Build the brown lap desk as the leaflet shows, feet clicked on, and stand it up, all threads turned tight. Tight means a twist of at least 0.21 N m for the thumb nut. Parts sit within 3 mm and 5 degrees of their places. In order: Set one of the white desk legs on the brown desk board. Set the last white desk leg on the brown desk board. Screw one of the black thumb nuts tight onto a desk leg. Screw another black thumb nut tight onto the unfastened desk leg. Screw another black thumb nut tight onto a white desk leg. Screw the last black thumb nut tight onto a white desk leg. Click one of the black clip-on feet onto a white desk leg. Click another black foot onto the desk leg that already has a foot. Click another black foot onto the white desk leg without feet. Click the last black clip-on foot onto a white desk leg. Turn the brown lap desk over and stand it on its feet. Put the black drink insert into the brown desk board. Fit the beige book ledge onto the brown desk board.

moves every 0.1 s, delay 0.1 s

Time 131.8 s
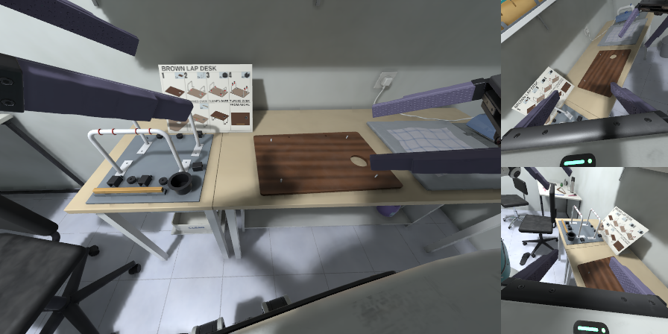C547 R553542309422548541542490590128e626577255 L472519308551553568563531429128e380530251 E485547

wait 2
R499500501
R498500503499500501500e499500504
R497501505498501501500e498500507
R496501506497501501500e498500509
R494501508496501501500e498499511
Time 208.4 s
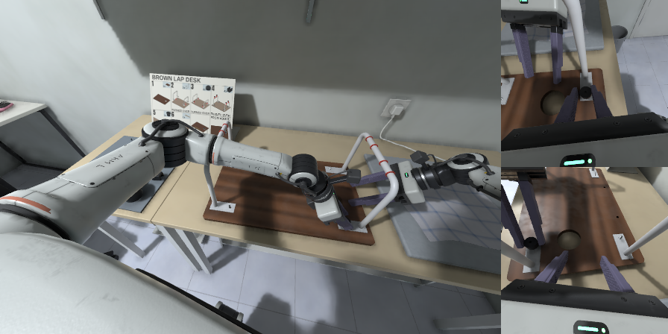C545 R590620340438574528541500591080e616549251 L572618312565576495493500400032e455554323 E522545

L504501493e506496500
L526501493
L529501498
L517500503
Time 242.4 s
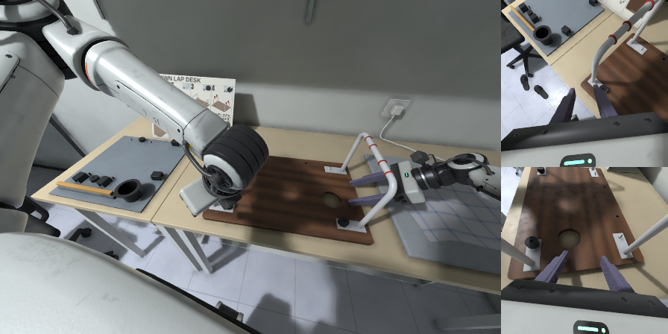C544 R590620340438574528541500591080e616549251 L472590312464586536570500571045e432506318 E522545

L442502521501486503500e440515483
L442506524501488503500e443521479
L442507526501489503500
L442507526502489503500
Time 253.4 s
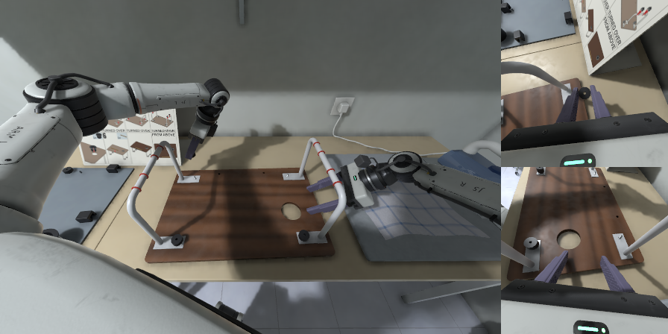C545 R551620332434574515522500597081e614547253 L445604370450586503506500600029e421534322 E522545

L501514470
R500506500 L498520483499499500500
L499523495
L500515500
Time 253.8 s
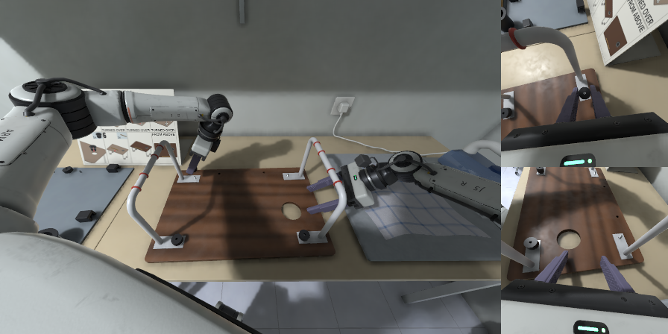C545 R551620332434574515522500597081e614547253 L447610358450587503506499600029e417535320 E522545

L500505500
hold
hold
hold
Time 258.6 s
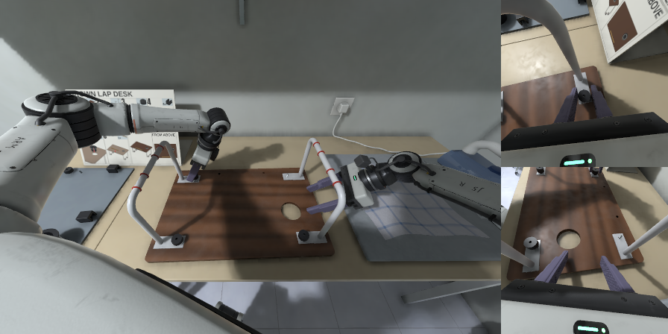C545 R551620332434574515522500597080e614548253 L443619358450587502505500600033e414539319 E522545

L526500494
L531500499
L518500505
L496500508
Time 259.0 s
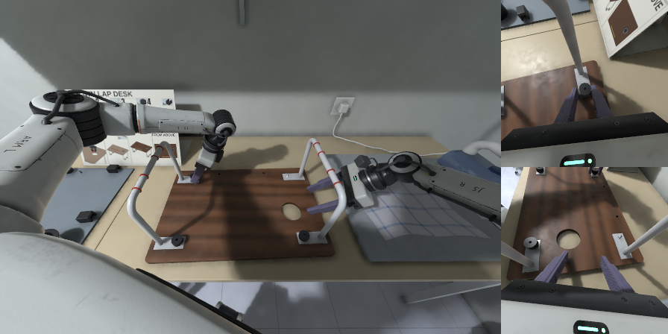C545 R551620332434574515522500597080e614548253 L451619357450587503505500600033e421539322 E522545

L474501507
L470501503
L483501496
L504501492
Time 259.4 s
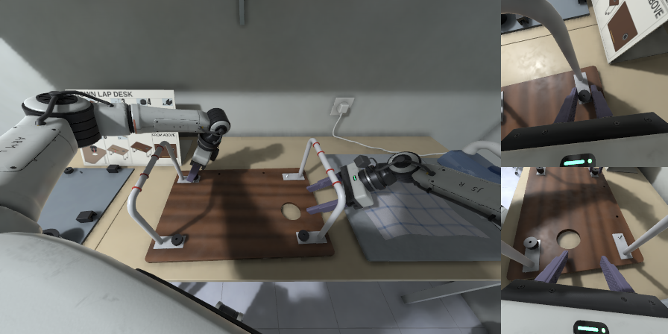C545 R551620332434574515522500597080e614548253 L443619358450587502505500600033e414539319 E522545

L525500494
L531500499
L519500505
L496501508
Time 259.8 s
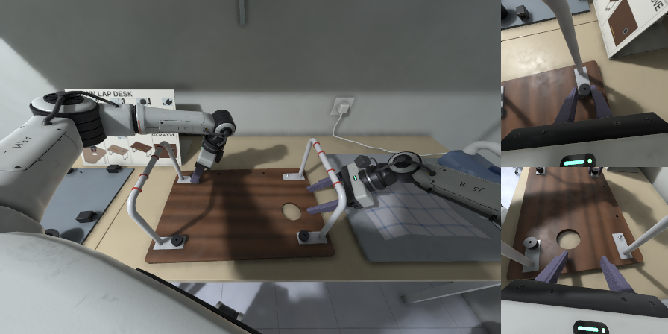C545 R551620332434574515522500597080e614548253 L450619357450587503505500600033e420540321 E522545

L474501506
L470500503
L482500496e485494495
L495501493e493496497
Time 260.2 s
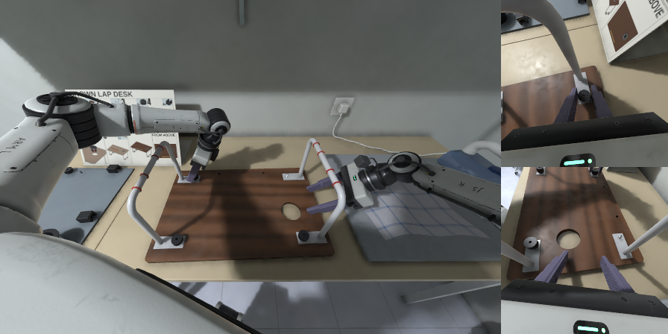C545 R551620332434574515522500597080e614548253 L444619358450587502505500600033e415540320 E522545

hold
L500500498
hold
hold
L518500497
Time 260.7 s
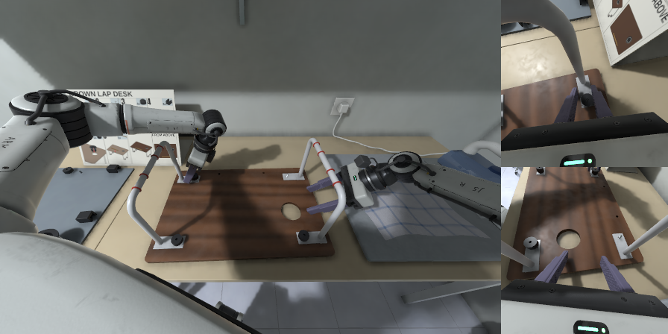C545 R551620332434574515522500597080e614548253 L442619357450587503505499600033e414538319 E522545

L532500497
L528501501
L508501508
L484501509
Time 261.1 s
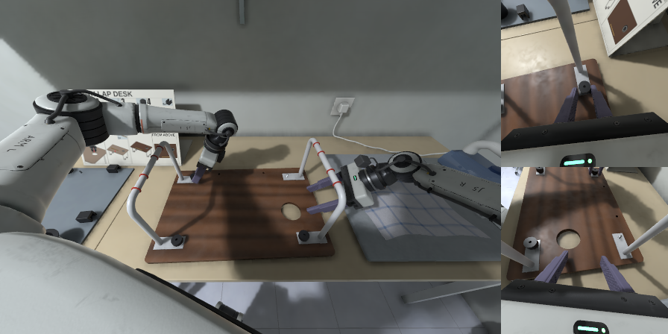C545 R551620332434574515522500597080e614548253 L451619357450586503505500600033e421539322 E522545

L470501505
L475500500
L492500494
L516501492
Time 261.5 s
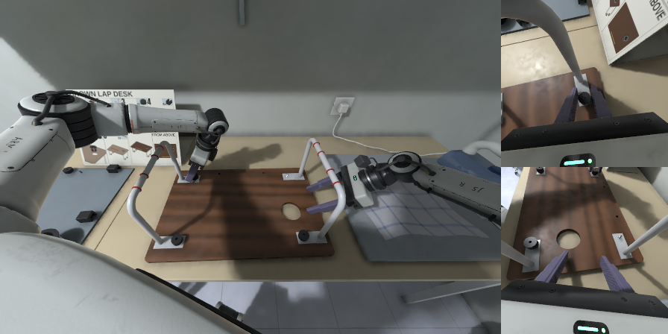C545 R551620332434574515522500597080e614548253 L443619358450587502505500600033e414539319 E522545

L530501496
L526501501
L508500507
L485500508
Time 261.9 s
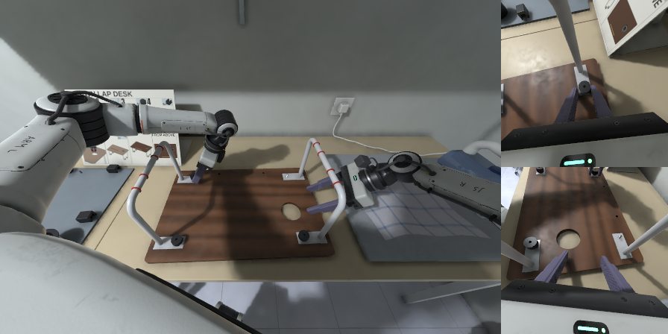C545 R551620332434574515522500597080e614548253 L451619357450587503505500600033e421540322 E522545

L470501504
L476500499
L493501493
L516501493e510497504
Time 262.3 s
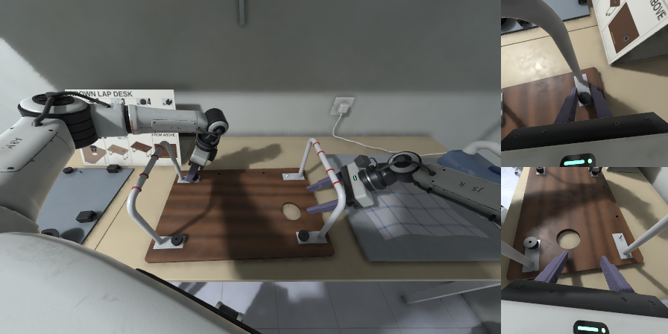C545 R551620332434574515522500597080e614548253 L443619357450587502505500600033e414539319 E522545

L530501497
L525501502
L508500508
L485500508
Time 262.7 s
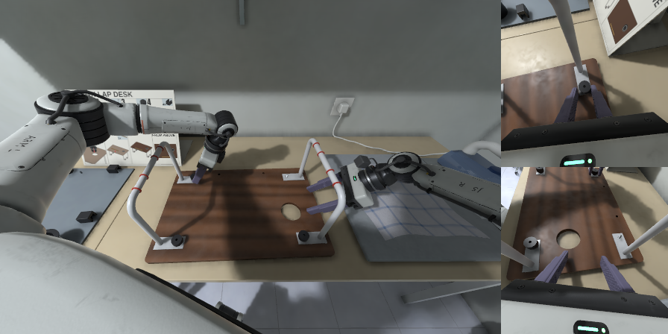C545 R551620332434574515522500597080e614548253 L451620357450587503505500600033e421539322 E522545

L470501505
L475501499
L490501494
L515500493
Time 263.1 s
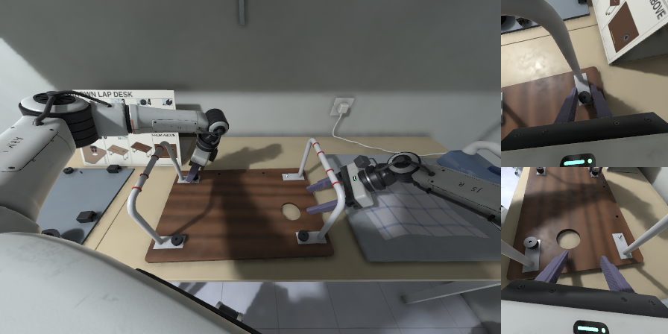C545 R551620332434574515522500597080e614548253 L443620357451587502505500600033e414539319 E522545

L531500496
L530501500
L510500507
L485500508
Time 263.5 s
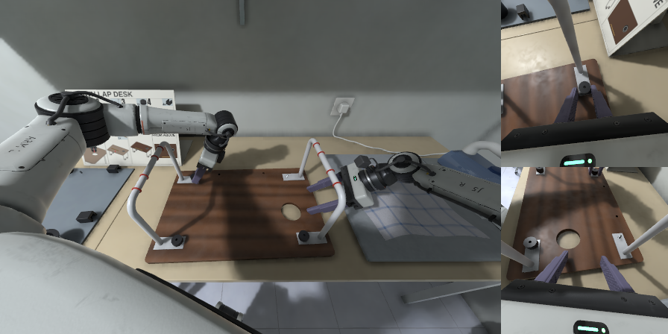C545 R551620332434574515522500597080e614548253 L451620357450586503505500600033e421540321 E522545

L470501505
L474501500
L490501493
L515501493
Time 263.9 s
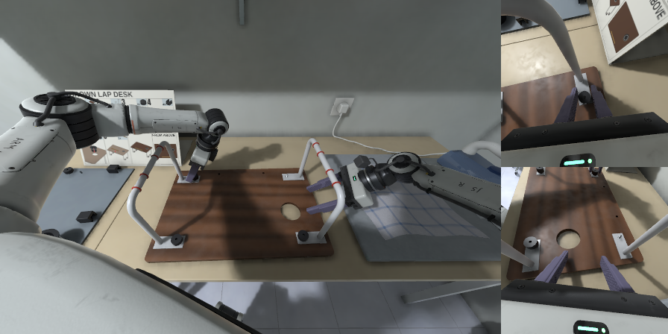C545 R551620332434574515523500597080e614548253 L443620358451587502505500600033e415539319 E522545

L531500496
L529501501
L510500507
L485500508e492494498
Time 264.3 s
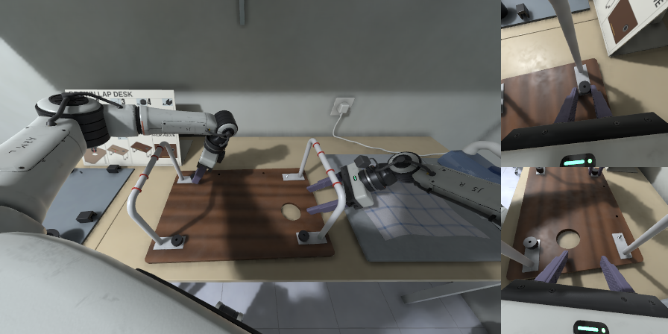C545 R551620332434574515522500597080e614548253 L451620357450587502505500600033e421540321 E522545

L470501504e477494492
L475500499
L490501493
L515501493
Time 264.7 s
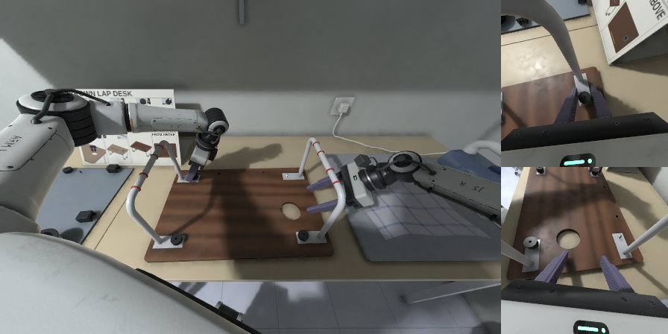C545 R551620332434574515523500597080e614547253 L443619357450587502505500600033e414538319 E522545

L529500496
L520500499
L499500503
L491500504
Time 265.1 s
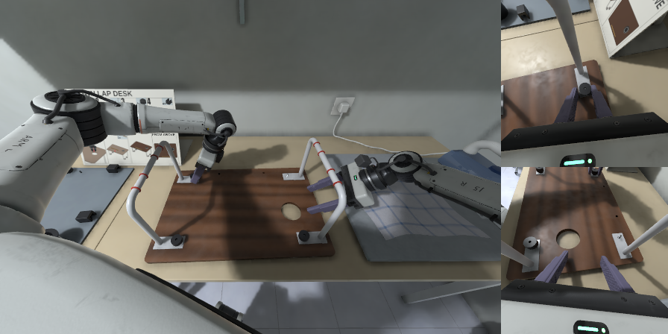C545 R551620332434574515522500597080e614547253 L448619357450586503505500600033e418539321 E522545

hold
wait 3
L500500500500500500467
hold
hold
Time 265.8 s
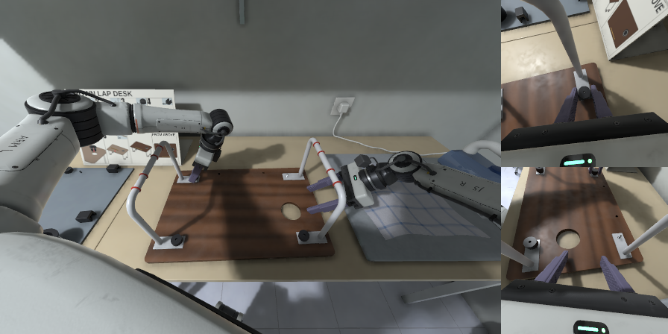C545 R551620332434574515522500597080e614547253 L447619357450587503505500600033e418539320 E522545

hold
hold
hold
L500501501500504500500
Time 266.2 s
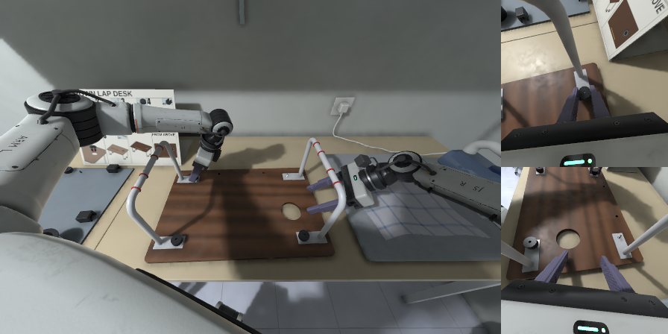C545 R551620332434574515522500597080e614547253 L447619357450587502505500600027e418539320 E522545

L500501501500512500500
L500501501500517500500
L500501502500519500500
L500501502500520500500
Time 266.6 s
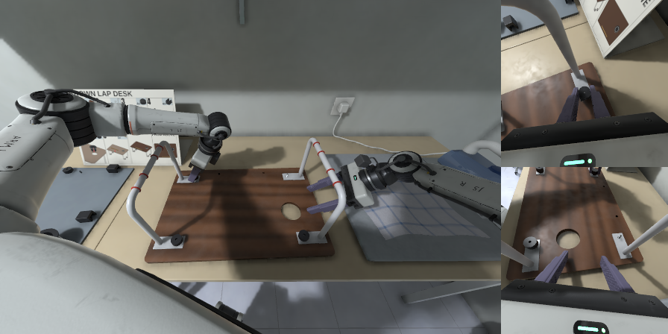C545 R551620332434574515522500597080e614547253 L447619358452587513525500597027e414538319 E522545

L500501502500520500500
L500501502500516500500
L500501501
hold
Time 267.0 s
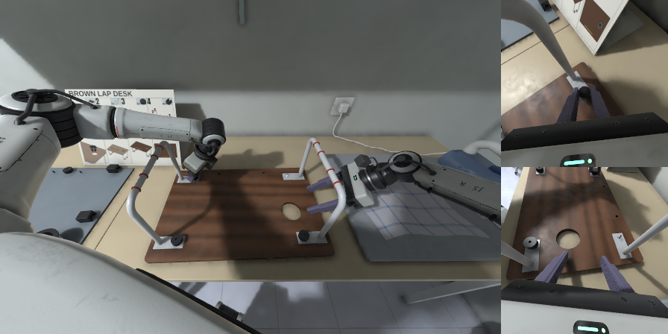C545 R551620332434574515522500597080e614547253 L447619358455587522543500590027e411537318 E522545

hold
L500501501500502500518
hold
hold
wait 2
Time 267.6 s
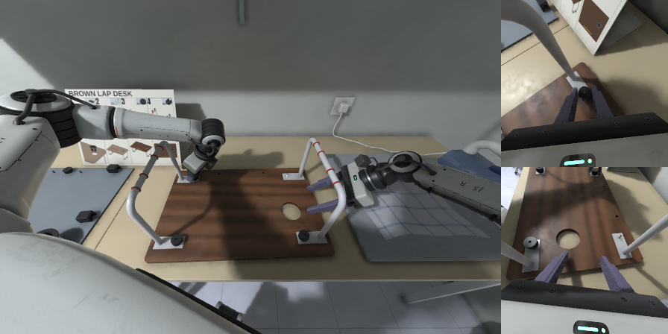C545 R551620332434574515522500597080e614547253 L447619358455586523544500590045e410537317 E522545

hold
L501491501
L504475502500499500500e501487500
L508464509500498500500
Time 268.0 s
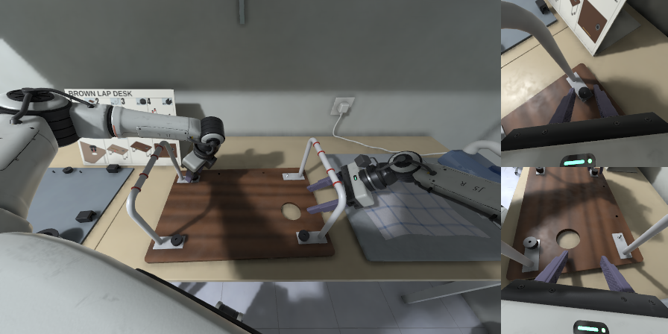C545 R551620332434574515522500597080e614547253 L447614358455587523545499590045e410535317 E522545

L513460522
L511462532
L504465537
L488469536
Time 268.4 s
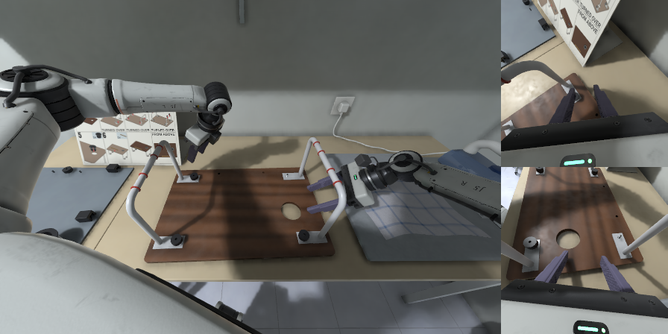C545 R551619332434574515522500597080e614547253 L451598369455587522544500590045e415530319 E522545

L469474529501502501500
L453481520502503502500
L445488511e465495482
L442493505501502502500
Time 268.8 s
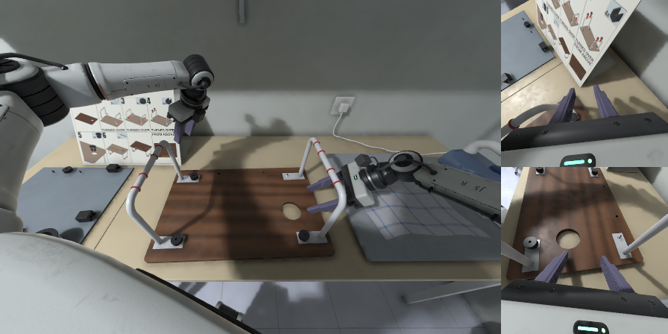C545 R551620332434574515523500597080e614547253 L433588380454586524546500589045e407525315 E522545

L441496502501503502500
L441499500501503502500
L441501499501502502500
L441504498501502502500
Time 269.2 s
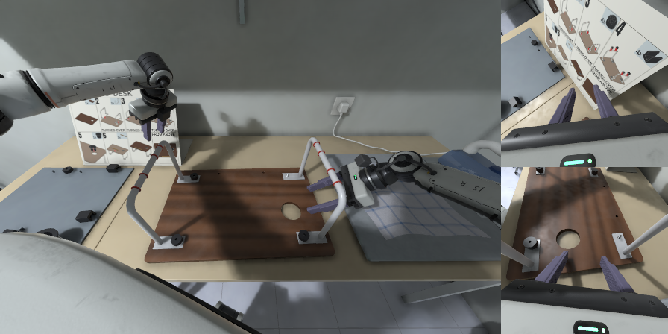C545 R551620332434574515522500597080e614547253 L410587380453584527549500587045e394527306 E522545

L441507497501503502500
L442510495502503502500
L443512494502503502500
L443514493501503502500
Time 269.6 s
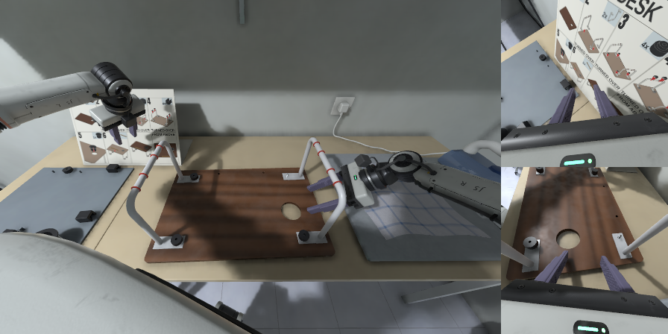C545 R551620332434574515522500597080e614547253 L380591378453582531553499584045e379534289 E522545

L443516492501503503500
L444517492502504503500
L445517492501504502500
L445517492501503502500
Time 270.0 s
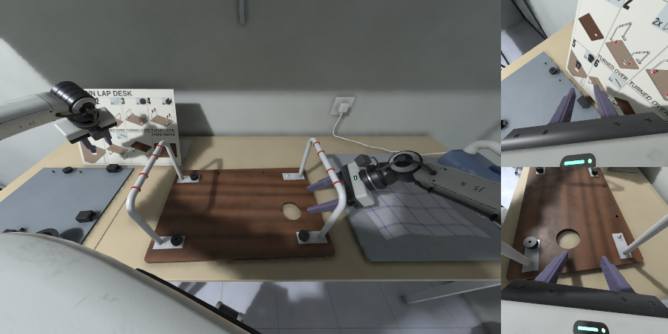C545 R551620332434574515522500597080e614547253 L355598374452580535558500581045e372538277 E522545

L444518492502503502500
Re499502500 L444518492502503502500e494507483
L445517491501503502500e496506488
L451515493501503502500e499505493
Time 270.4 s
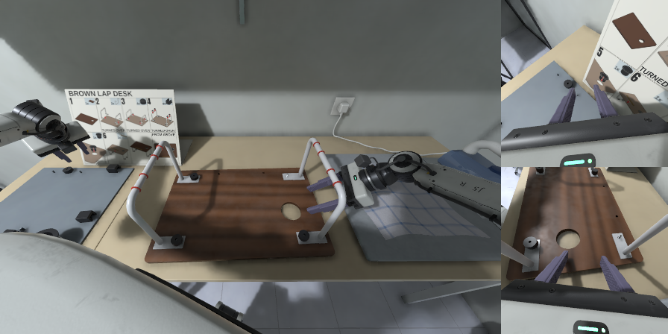C545 R551620332434574515522500597080e614548253 L333605370451578538561499579045e370540271 E522545

L459513494501503502500e499502497
L473508497
hold
L499500501501500501500
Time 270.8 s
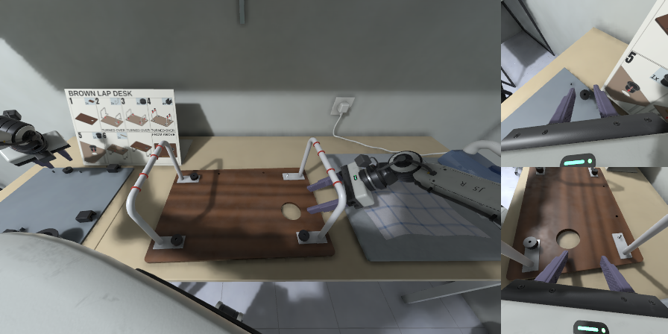C545 R551620332434574515522500597080e614548253 L317610368451577541564500577045e370541270 E522545

hold
hold
hold
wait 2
L499509500499500500500
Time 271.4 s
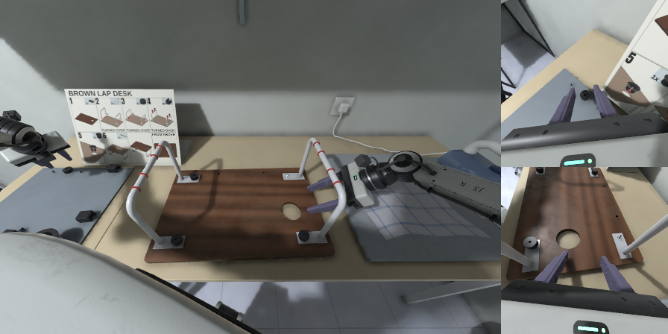C545 R551620332434574515522500597080e614548253 L318609368450576541564500577045e370541269 E522545

L498517500
L498519501
L498517501
L498515502
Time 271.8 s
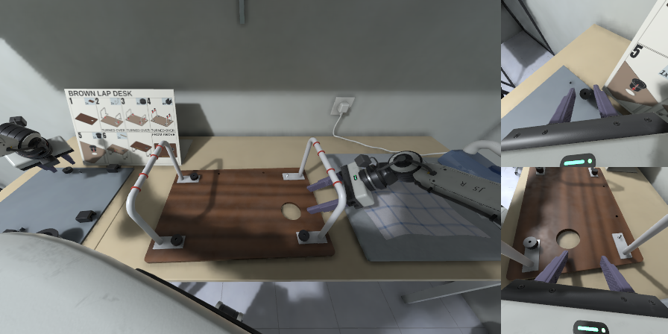C545 R551620332434574515522500597080e614548253 L317616368450577541564500577045e371540273 E522545

L498513502
L500508501
L500503500
hold
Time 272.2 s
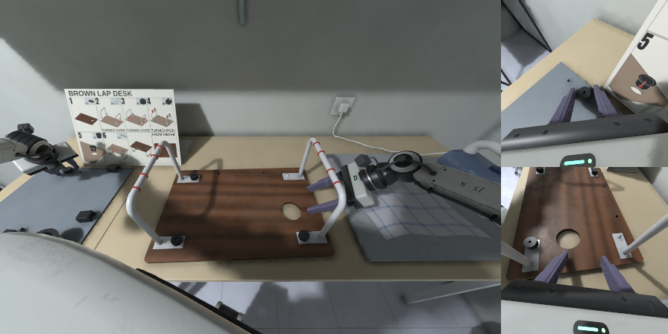C545 R551620332434574515522500597080e614548253 L316621368450577541564500577045e372540275 E522545

hold
L500500500500499500494
hold
hold
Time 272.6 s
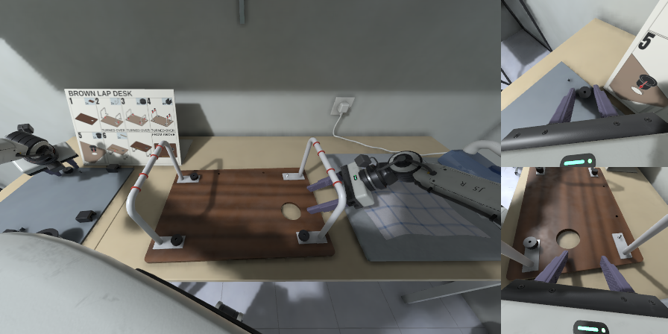C545 R551620332434574515522500597080e614548253 L316620368450577540563500577045e372540275 E522545

hold
L500500501500501500494
hold
L500500500500500500494
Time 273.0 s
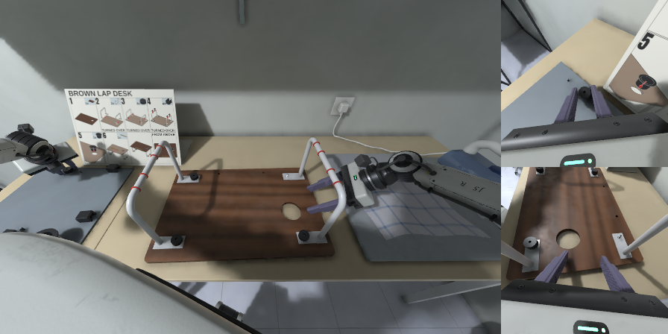C545 R551620332434574515522500597080e614548253 L316620368450577541564500577033e372540275 E522545

hold
L500501500500500500494
hold
L500498500
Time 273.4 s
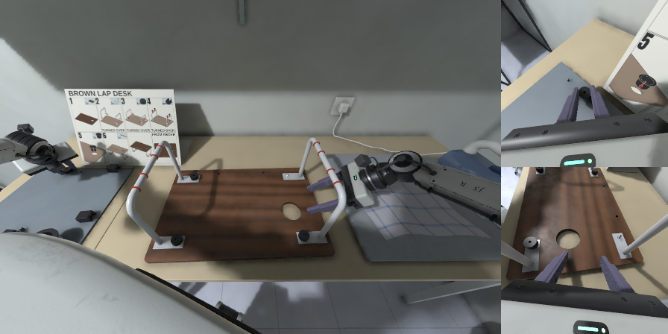C545 R551620332434574515522500597080e614548253 L316620368450577541564500577028e372540275 E522545

L502487499
L503476499
L504473498
L503476498
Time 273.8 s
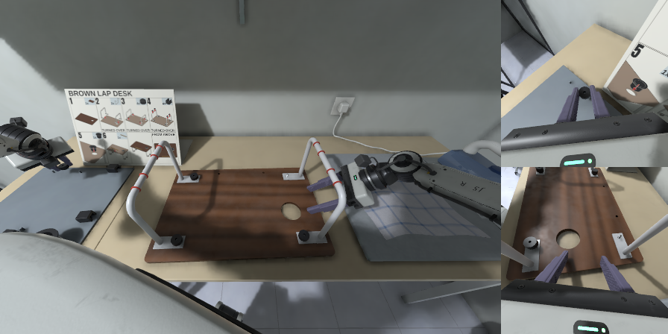C545 R551620332434574515522500597080e614548253 L317612367451577541564500577027e370540270 E522545

L501486499
L501496500
hold
hold
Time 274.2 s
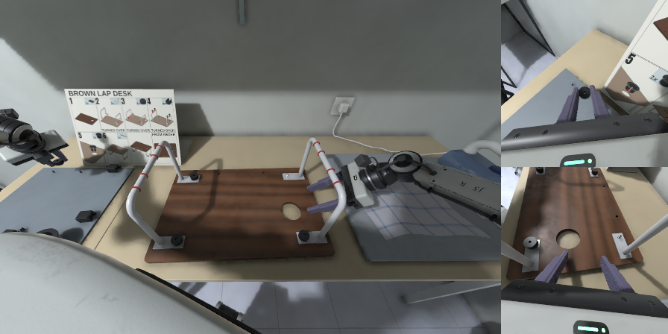C545 R551620332434574515522500597080e614548253 L318608367450577541564500577027e370541268 E522545

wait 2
L518494503500505500500
L538487505500511500500
L550482505499515500500
L557481506499518499500
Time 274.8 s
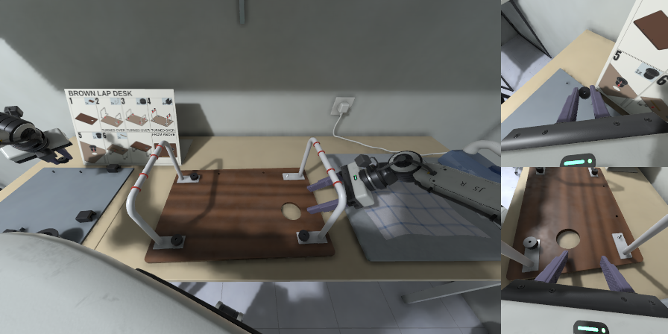C545 R551620332434574515522500597080e614548253 L328604368455576546572500570027e368541263 E522545

L560480507500519499500
L561480507500518499500e499504491
L561480507499518499500e500505497
L561479507499519500500
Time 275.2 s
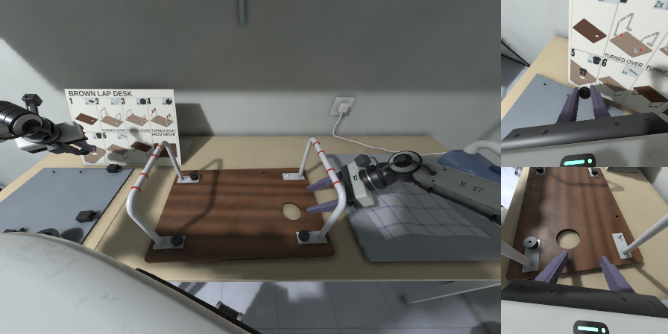C545 R551620332434574515522500597080e614548253 L351596371468577556586500550027e368542258 E522545

L561479506500519500500
L562481505500519499500
L562482506500519499500
L562483506500518499500
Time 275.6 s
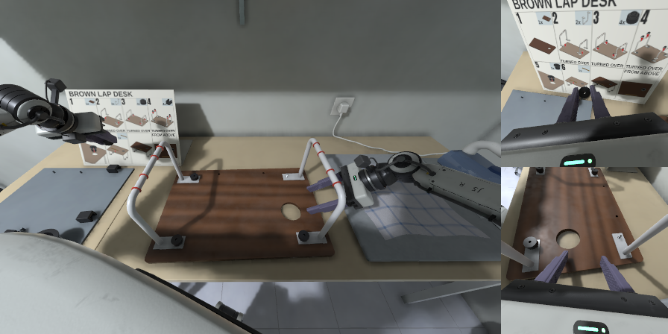C545 R551620332434574515522500597080e614548253 L378587373484577562597501524027e368542259 E522545

L563486505500518499500e503498516
L563490504500518500500e505499520
L563493504500518500500
L563496504499516499500
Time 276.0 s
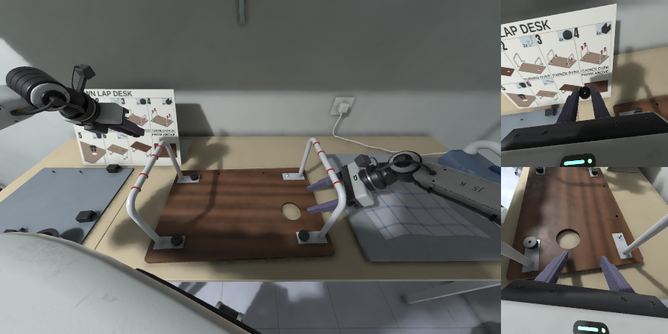C545 R551620332434574515522500597080e614548253 L410580375504577564600500493027e370539269 E522545

L563500503499515499500
L564503503500515500500
L564506502501515500500
L563508501500514499500
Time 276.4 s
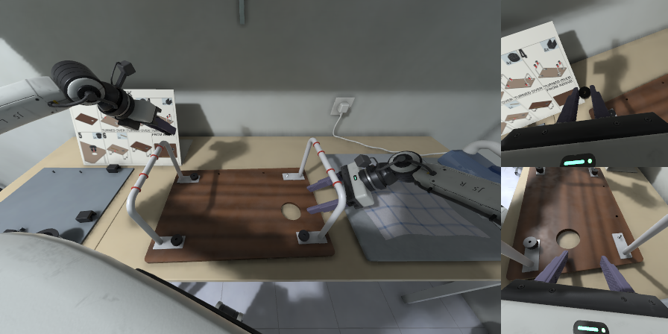C545 R551620332434574515522500597080e614548253 L438580377519577561595500470027e375536283 E522545

L562510500500514499500
L562511499500515499500e521493530
L561511497500515500500e522493530
L561511495500515500500e527494531
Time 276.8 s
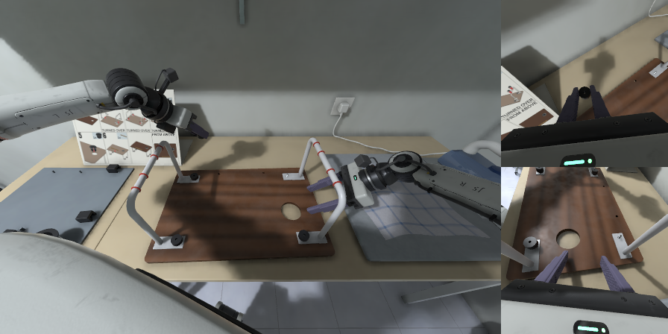C545 R551620332434574515522500597080e614548253 L462584376531577556588500452027e382534293 E522545

L561514492500515499500e528497529
L561514491500515499500e530500528
L560516490500515500500e532502527
L559517489500515500500e534502525
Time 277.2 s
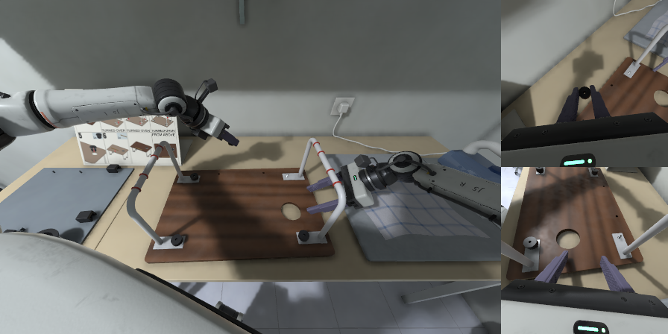C545 R551620332434574515522500597080e614548253 L493591373544577546572500431027e398533310 E522545

L559517487500515499500e536502523
L559517487500515499500
L558517486501515499500
L557518487501515499500
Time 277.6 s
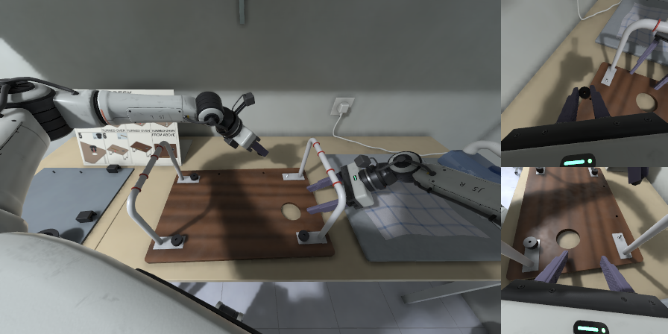C545 R551620332434574515522500597080e614548253 L519598367554577534554499416027e415535320 E522545

L548521489500513500500
L537524491500510500500
L521527495e519511504
L508527499500502500500
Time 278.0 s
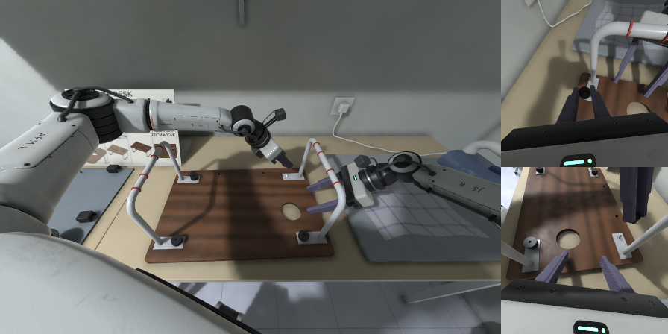C545 R551620332434574515522500597080e614548253 L539608362559577524539500408027e430540324 E522545

L501517501
L500506500
hold
hold
